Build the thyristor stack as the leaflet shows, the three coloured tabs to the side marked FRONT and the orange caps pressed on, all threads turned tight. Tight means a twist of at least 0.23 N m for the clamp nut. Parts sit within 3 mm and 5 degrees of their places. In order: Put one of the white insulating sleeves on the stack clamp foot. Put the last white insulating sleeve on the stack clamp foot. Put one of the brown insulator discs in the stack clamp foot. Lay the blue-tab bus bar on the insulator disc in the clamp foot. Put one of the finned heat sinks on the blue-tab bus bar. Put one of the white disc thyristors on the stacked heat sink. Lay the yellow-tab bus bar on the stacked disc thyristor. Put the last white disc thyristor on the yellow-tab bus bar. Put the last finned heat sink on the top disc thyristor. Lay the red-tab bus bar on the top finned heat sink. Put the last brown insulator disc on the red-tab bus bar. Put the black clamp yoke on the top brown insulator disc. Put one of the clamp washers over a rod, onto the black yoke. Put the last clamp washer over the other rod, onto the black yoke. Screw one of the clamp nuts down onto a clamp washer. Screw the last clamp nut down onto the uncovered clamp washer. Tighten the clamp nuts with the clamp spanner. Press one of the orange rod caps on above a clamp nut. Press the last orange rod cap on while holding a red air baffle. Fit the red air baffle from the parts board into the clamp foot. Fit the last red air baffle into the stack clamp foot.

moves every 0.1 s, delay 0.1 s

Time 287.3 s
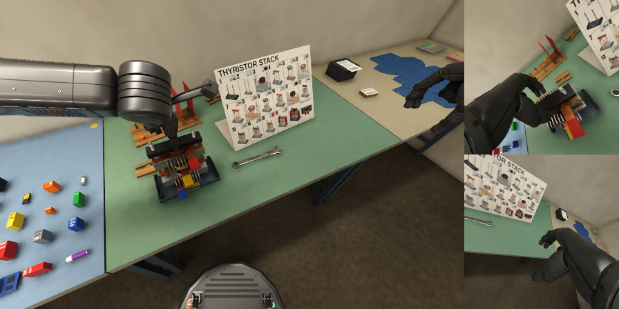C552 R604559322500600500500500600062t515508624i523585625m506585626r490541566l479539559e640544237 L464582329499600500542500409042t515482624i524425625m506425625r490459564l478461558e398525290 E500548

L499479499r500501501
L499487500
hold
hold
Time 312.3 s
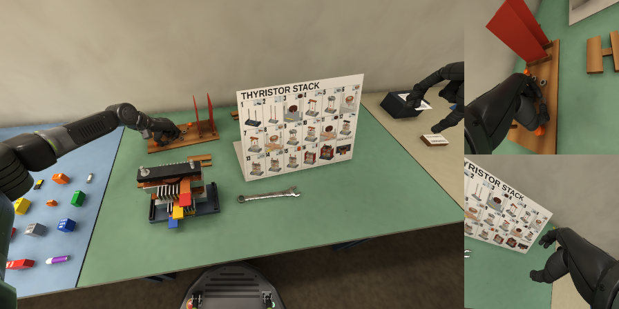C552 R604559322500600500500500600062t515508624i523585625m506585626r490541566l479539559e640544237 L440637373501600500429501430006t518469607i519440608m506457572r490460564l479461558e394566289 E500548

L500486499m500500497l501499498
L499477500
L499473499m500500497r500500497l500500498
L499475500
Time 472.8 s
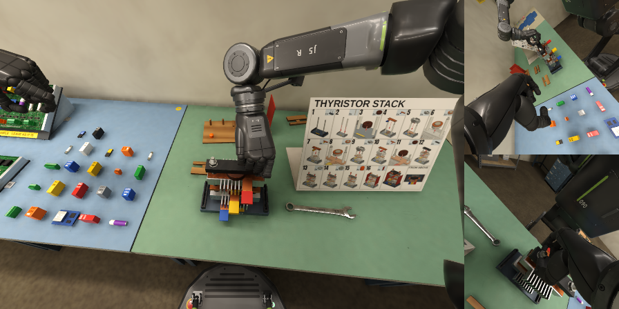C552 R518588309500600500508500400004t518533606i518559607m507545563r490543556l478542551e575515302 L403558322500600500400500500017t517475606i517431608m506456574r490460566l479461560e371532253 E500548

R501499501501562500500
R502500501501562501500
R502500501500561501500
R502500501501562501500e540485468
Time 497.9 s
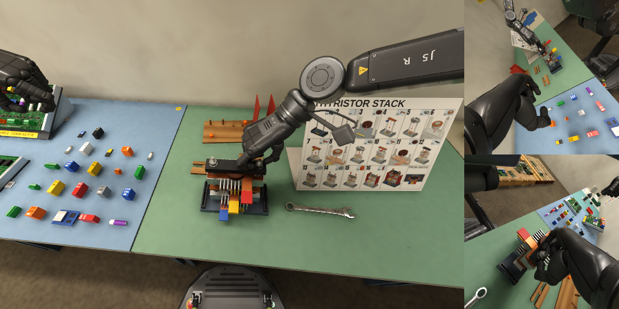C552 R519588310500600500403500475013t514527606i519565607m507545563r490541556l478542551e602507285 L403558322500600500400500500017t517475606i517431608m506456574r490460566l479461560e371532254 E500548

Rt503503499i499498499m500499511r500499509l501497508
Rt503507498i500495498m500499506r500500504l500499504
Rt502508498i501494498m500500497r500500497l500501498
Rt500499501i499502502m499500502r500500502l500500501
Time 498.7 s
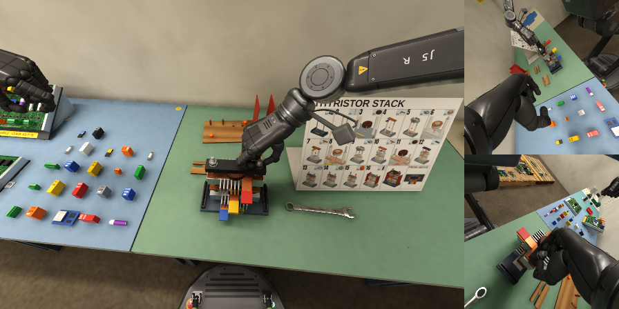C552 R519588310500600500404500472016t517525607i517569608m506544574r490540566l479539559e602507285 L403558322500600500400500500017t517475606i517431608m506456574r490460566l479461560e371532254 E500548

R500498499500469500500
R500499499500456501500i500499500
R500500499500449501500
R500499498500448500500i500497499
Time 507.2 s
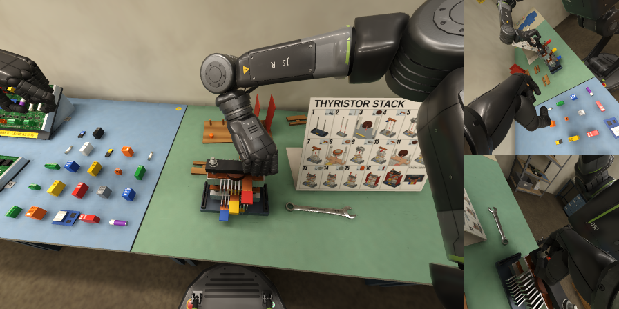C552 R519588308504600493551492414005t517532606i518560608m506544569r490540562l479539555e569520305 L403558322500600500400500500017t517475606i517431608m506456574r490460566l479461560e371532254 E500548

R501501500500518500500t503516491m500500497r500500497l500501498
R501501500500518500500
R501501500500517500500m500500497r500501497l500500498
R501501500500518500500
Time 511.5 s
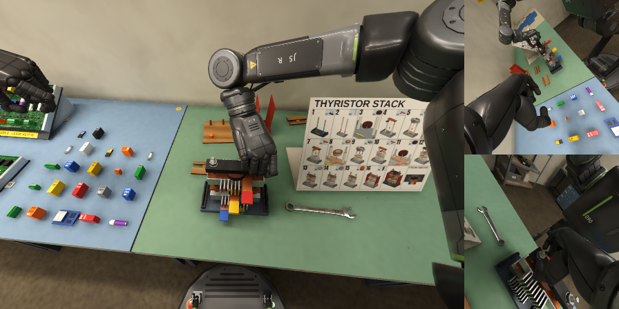C552 R519588309504600493547492412016t517525606i517569608m506544575r490540566l479539559e568520305 L403558322500600500400500500017t517475606i517431608m506456574r490460566l479461560e371532253 E500548

R501500498500489500500t500503499i500497499r500500499
R501500499t501505498i501495498m500500497r500500497l500500498
Rt500500501i500500501m500500501r500500501l500500501
Rt500500501i500499501r500500501l500500501
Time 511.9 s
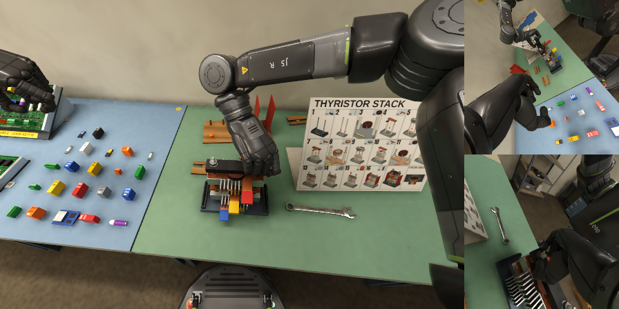C552 R519588308505600493558492419012t517528605i517566607m506544573r490540565l479539559e567520305 L403558322500600500400500500017t517475606i517431608m506456574r490460566l479461560e371532253 E500548

Rt500502501i500497501m500500502
hold
Rt500503501i500495500
Rt500503500i500495500
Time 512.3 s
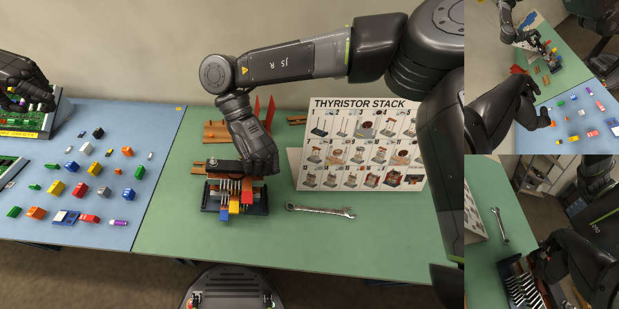C552 R519588308505600493558492419007t517531606i518563608m506543574r490540566l478539560e567520305 L403558322500600500400500500017t517475606i517431608m506456574r490460566l479461560e371532253 E500548

hold
Rt500499500i500499499
Rt501504498i501494497m500500499r500500499l501500499
Rt501511495i502488493m500500497r500500497l501500497
Rt502516492i503484491
R501500499500501500500m500500497r500500497
R501500499500507500500t502517491i503483490m500500497r500500497l500500498
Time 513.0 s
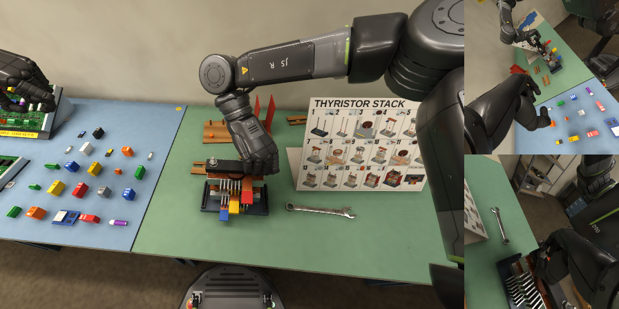C552 R519588308505600493558492419005t518532606i521561608m506543571r490540563l479539557e567520305 L403558322500600500400500500017t517475606i517431608m506456574r490460566l479461560e371532254 E500548

R502500500500513500500m500500497l500500498
R502500500500517500500m500500497r500500497l501500498
R501500500500517500500m500500497r500500497l501501498
R501500499500517500500
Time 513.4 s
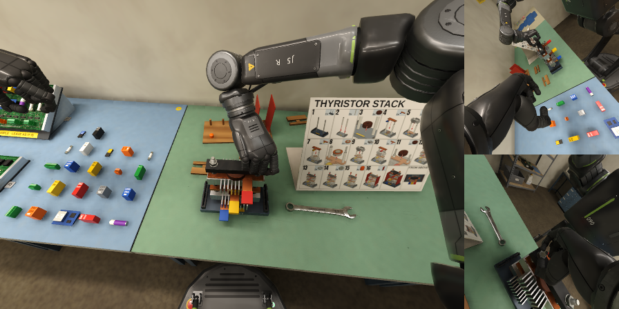C552 R519588308504600492541491409004t516533606i521561608m506543567r490540560l479540555e570521305 L403558322500600500400500500017t517475606i517431608m506456574r490460566l479461560e371532253 E500548

R501500499500518500500m500500497r500501497l500500498
R501500499500518500500t505516492m500500497l500500498
R501500499500517500500
R501500499501512501500m500501498r499501499l500501499
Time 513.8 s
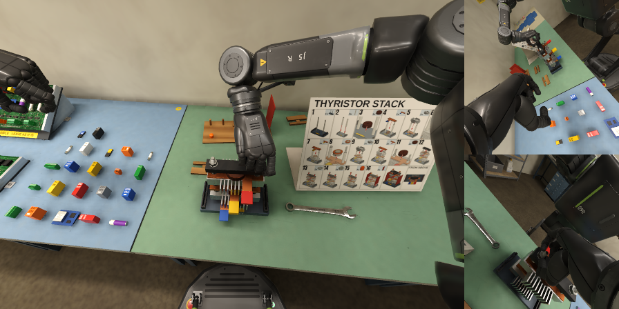C552 R519588309502600492520491402004t513533606i521561608m506543564r491541557l479540552e574521304 L403558322500600500400500500017t517475606i517431608m506456574r490460566l479461560e371532253 E500548

Rt508516491l500501499
hold
Rm500501500r500502499l500501499
hold
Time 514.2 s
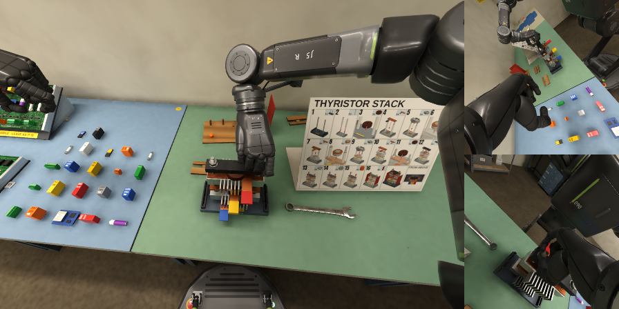C552 R519588309501600492515492401004t513533606i521561608m506545563r490542556l478541551e576521304 L403558322500600500400500500017t517475606i517431608m506456574r490460566l479461560e371532253 E500548

Rt504509496i499490495r500501500
Rt499500500i500499500m500499500r500499501l500499501
Rt500499500i500501500
R500500499500500500500t501498500i501502500
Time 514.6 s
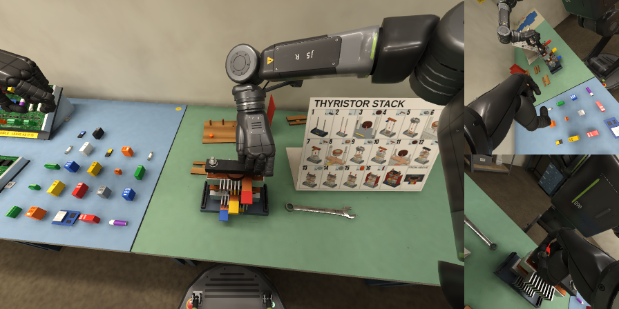C552 R519588309501600492515492401005t513533606i520561608m506545563r490542557l478541551e576521304 L403558322500600500400500500017t517475606i517431608m506456574r490460566l479461560e371532253 E500548

Rt501497500i501503500
Rt500496500i500504500
Rt501492501i499508500m500500504r500499502l501500502
Rt503491502i497506500m500500506r500500504l500500503
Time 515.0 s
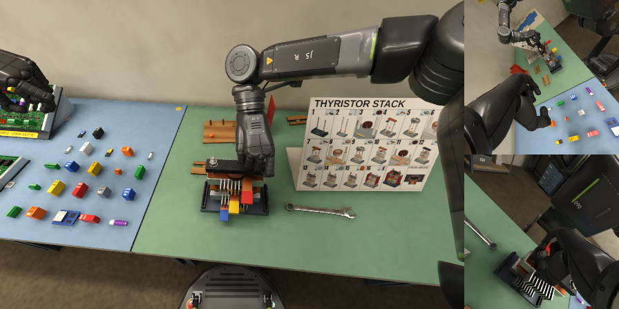C552 R519588309501600492515492401011t513528606i521565608m506544564r490541557l478541552e576521304 L403558322500600500400500500017t517475606i517431608m506456574r490460566l479461560e371532253 E500548

Rt504492502i497504500m500501507r500499503l500499503
Rt504494501m500500506l501497503
Rt502501499i498500499m500500505r500499505l501498503
Rt500503499i499500500m500500502l501499503
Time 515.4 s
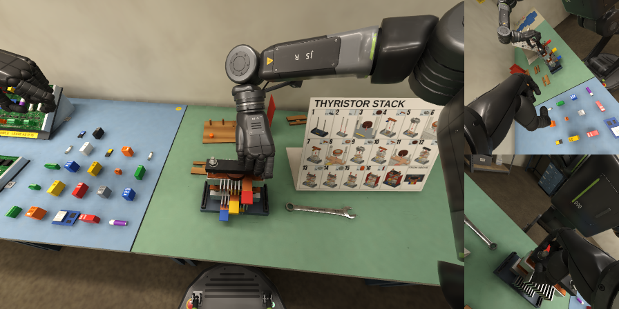C552 R519588309501600492515492401021t517521607i518569608m506544571r490540561l479538556e576521304 L403558322500600500400500500017t517475606i517431608m506456574r490460566l479461560e371532253 E500548

Rm500500503
Rm500500503r500500502
Rt500501500l500500501
Rm500500503
Rl500501501
hold
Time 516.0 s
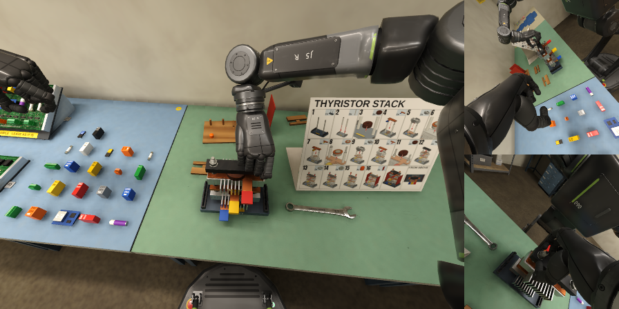C552 R519588309501600492515492401017t517525607i517569608m506544576r490540566l479539559e576521304 L403558322500600500400500500017t517475606i517431608m506456574r490460566l479461560e371532253 E500548

hold
R501491498m500500499
R501482498
R501475499e499486495
R501474499m500500499e498486495
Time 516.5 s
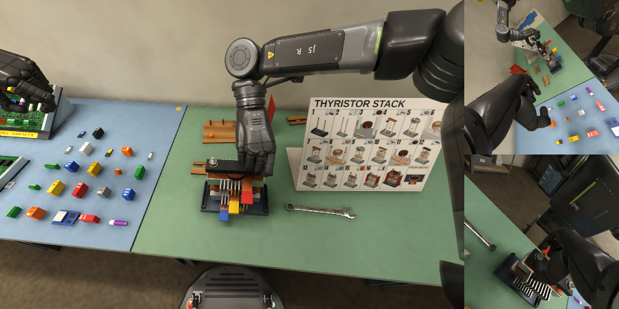C552 R519583309501600492515492401017t517525607i517569608m506544575r490540566l479539559e576518303 L403558322500600500400500500017t517475606i517431608m506456574r490460566l479461560e371532253 E500548

R501479499e498489496
R501485499
hold
R501496499
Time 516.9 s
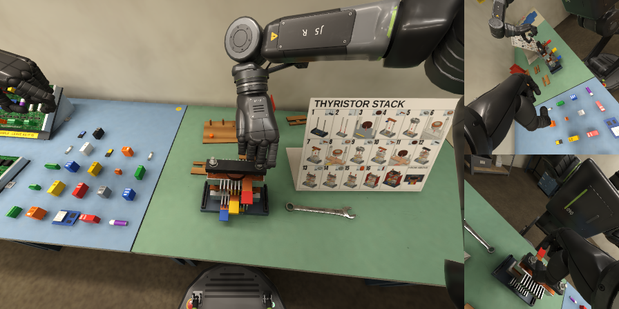C552 R519578309501600492515492401017t517525607i517569608m506544575r490540566l479539559e576515302 L403559322500600500400500500017t517475606i517431608m506456574r490460566l479461560e371532253 E500548

hold
hold
R512497501500506500500
R523495503500513500500
R534492504501519500500
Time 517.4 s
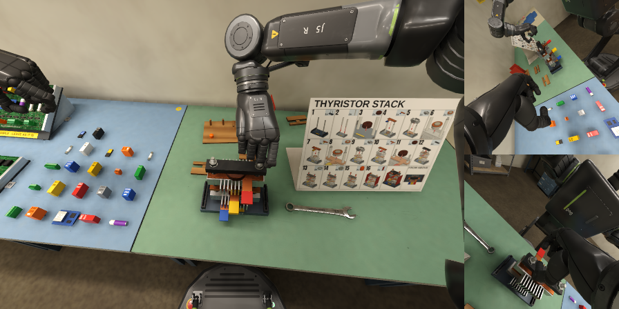C552 R521577309501600492510492401017t517525607i517569608m506544575r490540566l479539559e581515300 L403559322500600500400500500017t517475606i517431608m506456574r490460566l479461560e371532253 E500548

R537491504501520499500
R539491505501521499500
R538491505501522499500
R538491505501522499500e536498478
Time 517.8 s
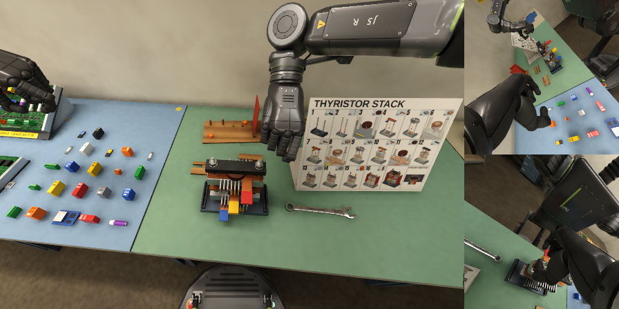C552 R534574311500600493484493402017t517525607i517569608m506544575r490540566l479539559e596514293 L403558322500600500400500500017t517475606i517431608m506456574r490460566l479461560e371532253 E500548

R538491505501522499500e535497475
R539491505501522499500e532498475
R539491505501522499500
R539491505501522499500
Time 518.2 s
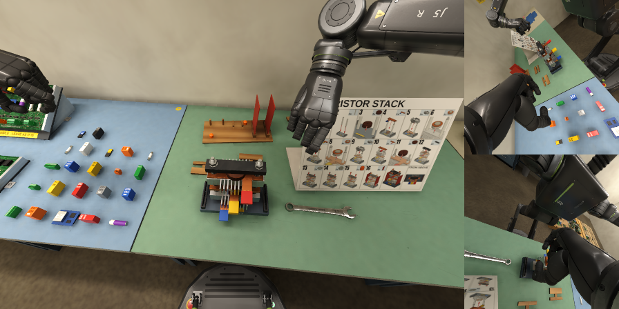C552 R548570314499600495456495410017t517525607i517569608m506544575r490540566l479539559e609513283 L403558322500600500400500500017t517475606i517431608m506456574r490460566l479461560e371532253 E500548

R538491505501521499500
R538491505501521499500
R538491505501521499500
R539491505501522499500e525512475
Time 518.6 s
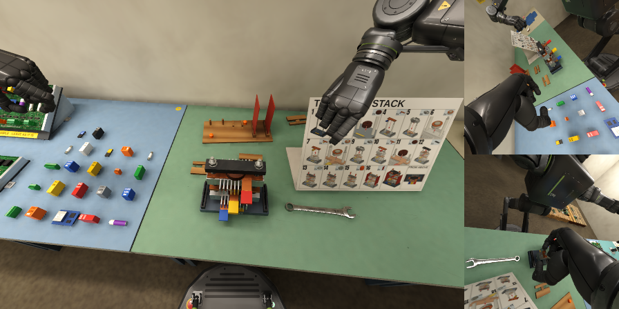C552 R561568316499600496435496424017t517525607i517569608m506544575r490540566l479539559e616515276 L402558322500600500400500500017t517475606i517431608m506456574r490460566l479461560e371532253 E500548

R538491505501522499500e523514476
R538491505501522499500e520512476
R538491505501522499500
R538491505501522499500
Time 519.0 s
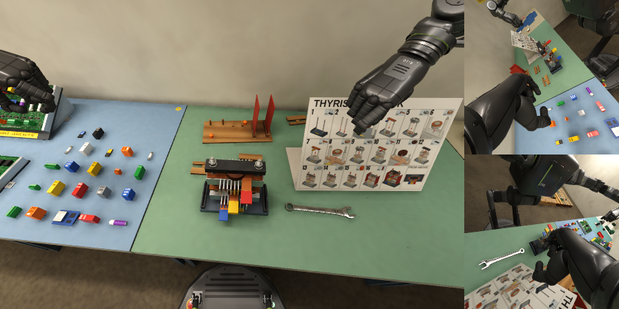C552 R577564318499600497414498449017t517525607i517569608m506544575r490540566l479539559e627520264 L402558322500600500400500500017t517475606i517431608m506456574r490460566l479461560e371532253 E500548

R537491505501521499500
R537491505501521499500e513514482
R537491505501521499500
R535492505501520499500
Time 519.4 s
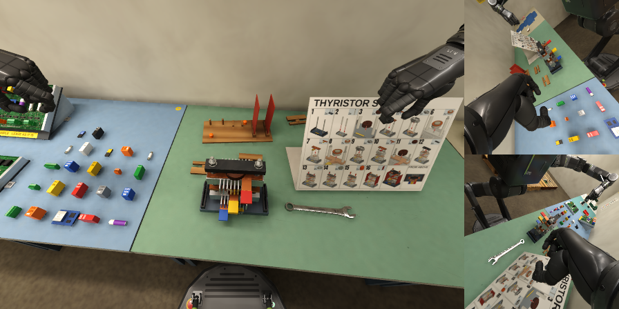C552 R591561320499600499403499476017t517525607i517569608m506544575r490540566l479539559e632525257 L402558322500600500400500500017t517475606i517431608m506456574r490460566l479461560e371532254 E500548

R531492505501518499500
R523494503500514500500
R516495502500509500500
R508498501
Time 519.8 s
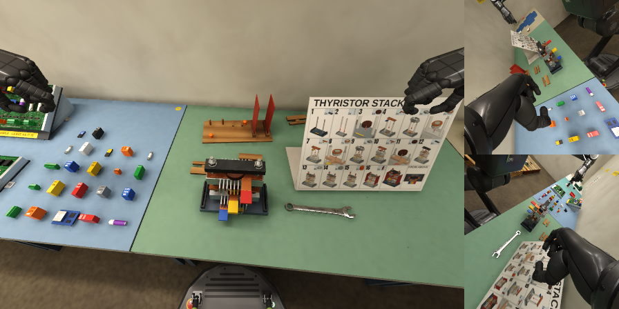C552 R601559322499600500400499496017t517525607i517569608m506544575r490540566l479539559e634527253 L402558322500600500400500500017t517475606i517431608m506456574r490460566l479461560e370532254 E500548

R503498500501502499500
hold
hold
hold
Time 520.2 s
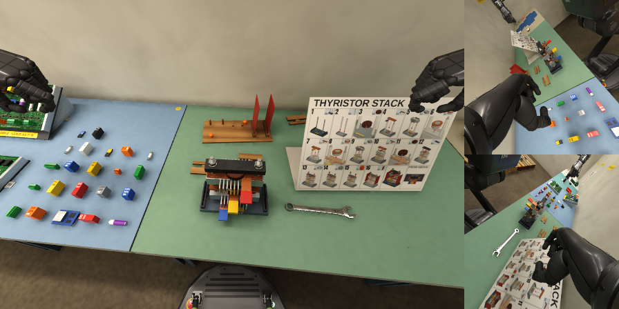C552 R603558322500600500400500500017t517525607i517569608m506544575r490540566l479539559e634527252 L402558322500600500400500500017t517475606i517431608m506456574r490460566l479461560e370532254 E500548

R500500500
B499499499
B493496492
B480490479
B466483464
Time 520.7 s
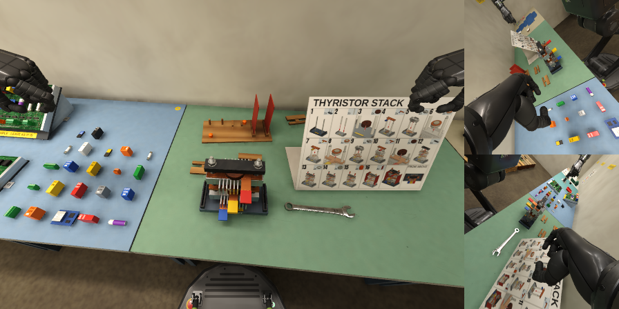C552 R603558322500600500400500500017t517525607i517569608m506544575r490540566l479539559e635527252 L402558322500600500400500500017t517475606i517431608m506456574r490460566l479461560e371532253 E500548

B455478453
B448475447
B448475447
B454478452
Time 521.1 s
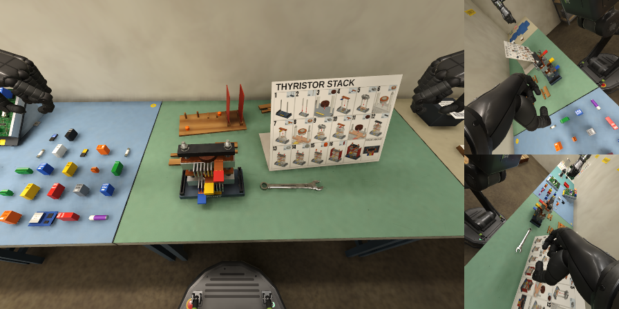C552 R604558322500600500400500500017t517525607i517569608m506544575r490540566l479539559e636528247 L402557321500600501400500500017t517475606i517431608m506456574r490460566l479461560e372532253 E500548

B464482461
B477488474
B491495489
hold
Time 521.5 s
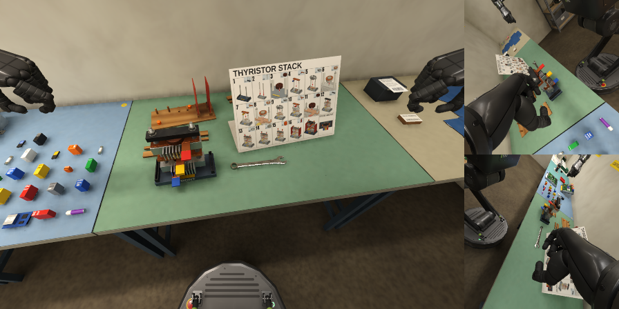C552 R603558323500600501400500500017t517525607i517569608m506544575r490540566l479539559e633527254 L402558323500600501400500500017t517475606i517431608m506456574r490460566l479461560e370532256 E500548

hold
hold
hold
hold
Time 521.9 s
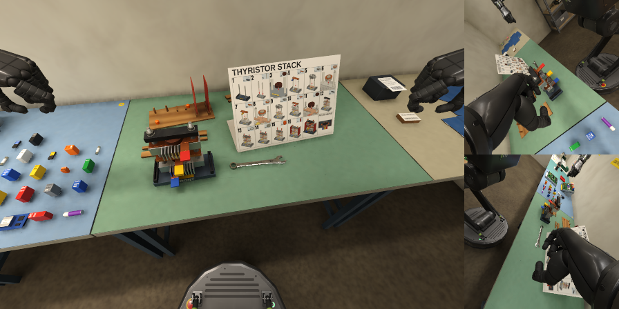C552 R603558322500600500400500500017t517525607i517569608m506544575r490540566l479539559e635527251 L402559322500600500400500500017t517475606i517431608m506456574r490460566l479461560e371532253 E500548

hold
hold
hold
L510502502500496500500i500501500
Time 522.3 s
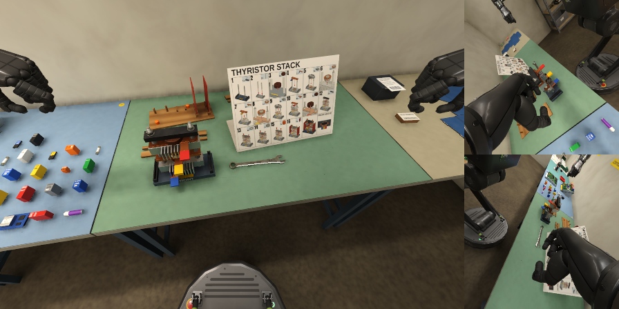C552 R603558322500600500400500500017t517525607i517569608m506544575r490540566l479539559e634527252 L402558322500600500400500500017t517475606i517431608m506456574r490460566l479461560e370532254 E500548

L522505504500492500500
L538508506501487499500
L548510508501483499500
L555512510501480499500t500499500
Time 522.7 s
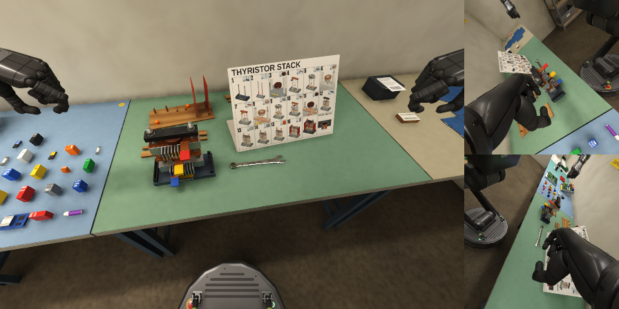C552 R603558322500600500400500500017t517525607i517569608m506544575r490540566l479539559e634527252 L412560324501600501401501489017t517475606i517431608m506456574r490460566l479461560e370533253 E500548

L558513510501479499500e502495503
L559514510501479498500e505490508
L559514510502479498500
L559514511502478498500
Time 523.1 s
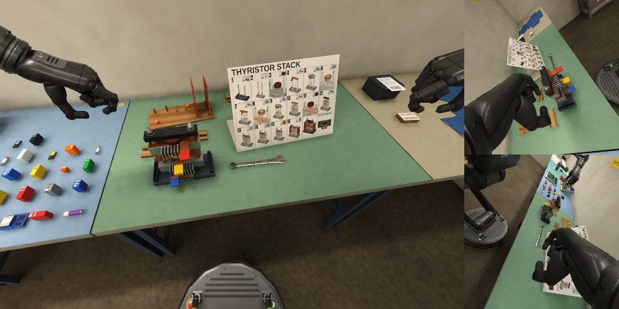C552 R603558322500600500400500500017t517525607i517569608m506544575r490540566l479539559e634527252 L431565328501600501406501466016t517475606i517431608m506456574r490460566l479461560e371531255 E500548

L559513511502478499500
L559513511501478499500
L559514511501479499500e528470533
L559514511502479498500e535466535
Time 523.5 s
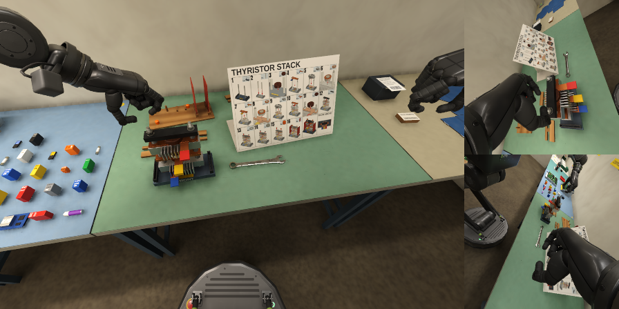C552 R603558322500600500400500500017t517525607i517569608m506544575r490540566l479539559e634527252 L456571332501600503422503438016t517474606i517431608m506456574r490460566l479461560e379522267 E500548

L559514511502478499500
L559513510502478499500
L559513510501478499500
L559514511502479498500
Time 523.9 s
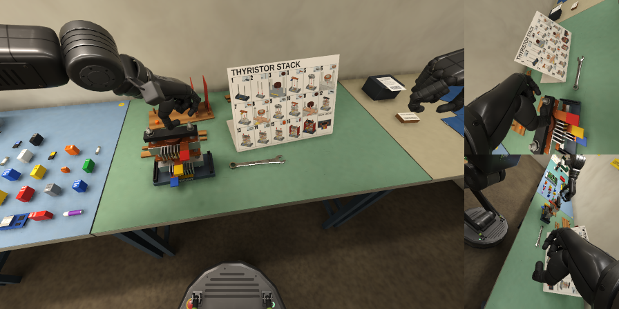C552 R603558322500600500400500500017t517525607i517569608m506544575r490540566l479539559e634527252 L475576336501600505439504421016t517474606i517431608m506456574r490460566l479461560e392512278 E500548

L558513511502478498500e567488539
L558513511502478498500e572492535
L558514510501478499500e575497531
L556519510501479499500e575506527
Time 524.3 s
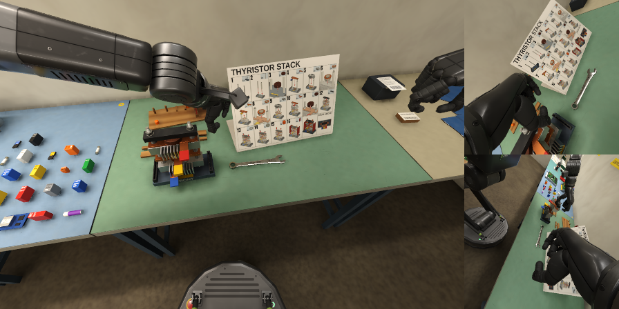C552 R603558322500600500400500500017t517525607i517569608m506544575r490540566l479539559e634527252 L498581340501600506463506407016t517474606i517431608m506456574r490460566l479461560e416507292 E500548

L553524509501479499500e573515523
L545533508502480498500e562532523
L538542506502482498500e556540520
L525551504501485499500e542549518
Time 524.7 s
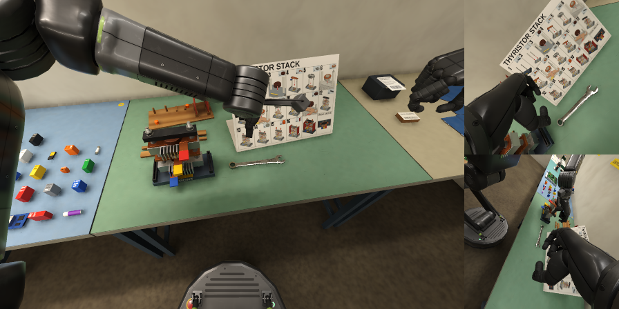C552 R603558322500600500400500500017t517525607i517569608m506544575r490540566l479539559e633527252 L520593345500600508493508401016t517474606i517431608m506456574r490460566l479461560e447517304 E500548

L515556502501488499500e527559516
L507557500501491499500e512570515
L502555499501493499500e504572510
L499546499501495500500e502561505
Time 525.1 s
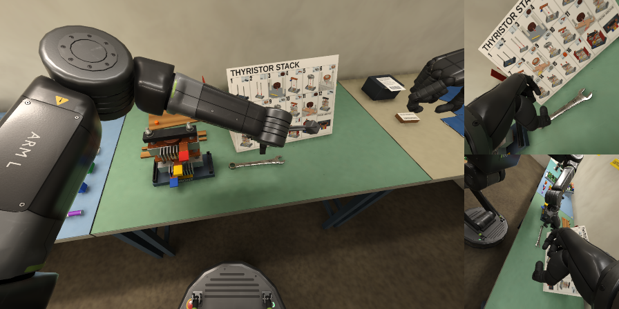C552 R603559323500600500400500500017t517525607i517569608m506544575r490540566l479539559e633527252 L526612346500600508507508401016t517474606i517431608m506456574r490460566l479461560e454534309 E500548

L498534499501496500500e501545500
L499523499e501532499
L499514499500498500500e501521498
L499507499e501512499
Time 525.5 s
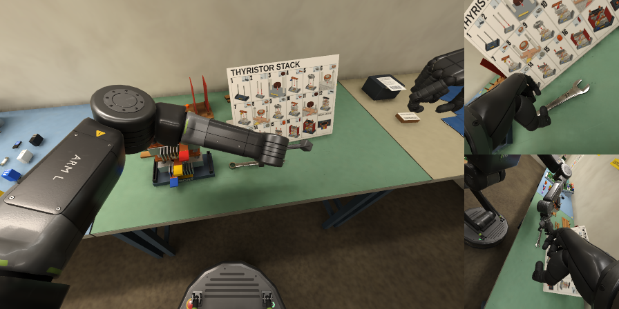C552 R603558322500600500400500500017t517525607i517569608m506544575r490540566l479539559e633527252 L526627345499600509512509401016t517474606i517431608m506456574r490460566l479461560e454553310 E500548

hold
hold
hold
hold
hold
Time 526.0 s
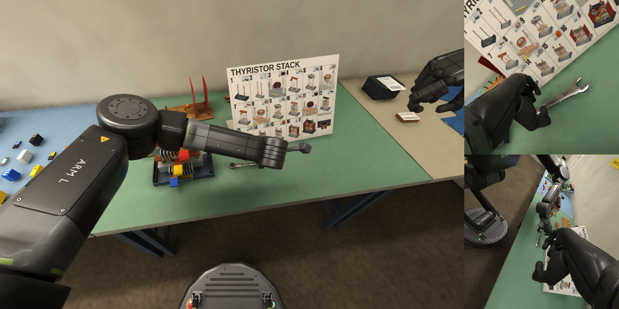C552 R603558322500600500400500500017t517525607i517569608m506544575r490540566l479539559e633527252 L526628345499600509513509401016t517474606i517431608m506456574r490460566l479461560e454556309 E500548

hold
hold
hold
L497499500
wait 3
L499507501e501512499
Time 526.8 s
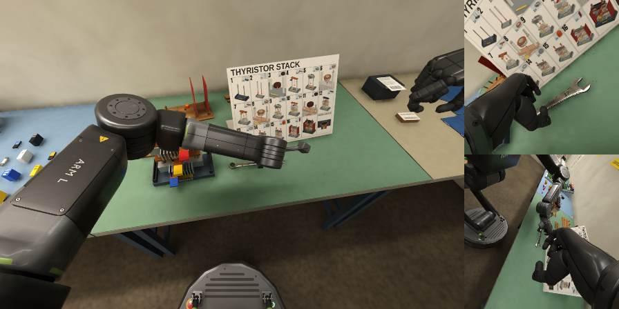C552 R603558322500600500400500500017t517525607i517569608m506544575r490540566l479539559e633527252 L525629346499600509513509401016t517474606i517431608m506456574r490460566l479461560e454556309 E500548

L499516502500499499500e500523497
L498522501e499531495
L498520500e500529494
L498516499e500525494
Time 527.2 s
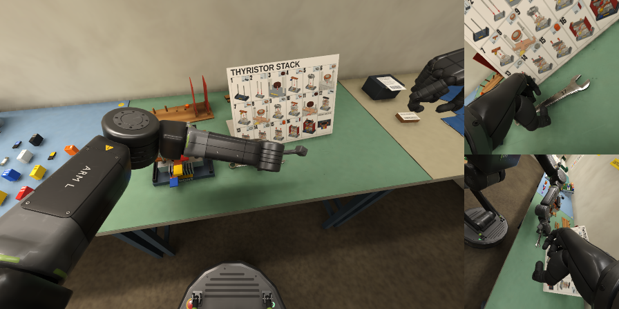C552 R603558322500600500400500500017t517525607i517569608m506544575r490540566l479539559e633527252 L525636347500600508515508401016t517474606i517431608m506456574r490460566l479461560e453566308 E500548

L499511499e501518496
Le502511497
L499502500
hold
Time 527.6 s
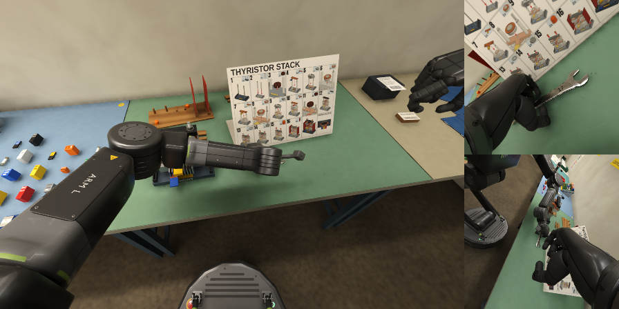C552 R603558322500600500400500500017t517525607i517569608m506544575r490540566l479539559e633527252 L525638347500600508514508401016t517474606i517431608m506456574r490460566l479461560e453570307 E500548

Lt500501501
hold
L499501499
L499502499
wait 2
L499501499t501501502
L499500499t501498501i500503500
Lt501496501i501505500
Lt501496500i501505500
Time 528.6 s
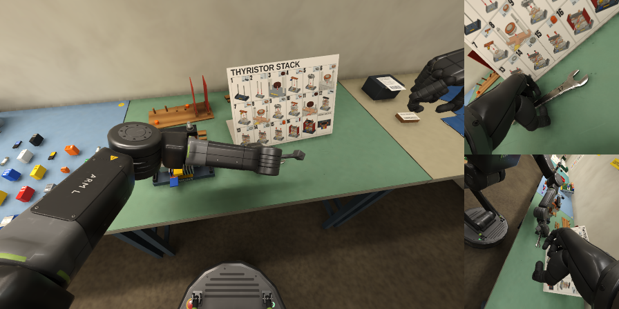C552 R603558322500600500400500500017t517525607i517569608m506544575r490540566l479539559e633527252 L525638347500600508514508401014t517473606i517434608m506456574r490460566l479461560e453570307 E500548

Lt501496500i501505500
Li500505500
Li500505500
Lt500498501i500505500
